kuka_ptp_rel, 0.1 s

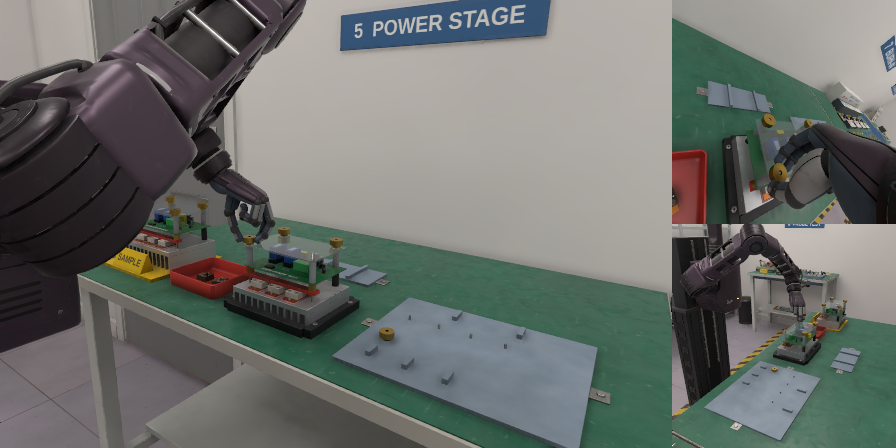R joints 127 -7 -123 102 101 -80 143, 442 49 124, -1 0 -100, 67 -74 0, 18, tips 12 23 104, 20 55 105, 5 54 105, -9 35 47, -18 35 42. Torso joints 565. Base. Camera -59 -476 324, 80 55 -24, 57 -82 2

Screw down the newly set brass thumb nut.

PTP_REL {A1 -0.03, A2 3.30, A3 0.14, A4 3.95, A5 -6.56, A6 4.38, A7 -7.40}
GRIP(24.3)
